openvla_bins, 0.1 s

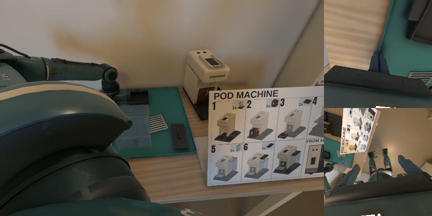R 335 -107 53, 0 75 66, 64 51 -58, 110. L -209 24 713, -1 75 66, 100 -6 7, 4. Base. Head 50 41. Camera 506, 0 -75 -66

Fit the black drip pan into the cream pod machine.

128 128 128 128 128 128 255 125 130 126 128 127 127 1 128 128 128 128 128
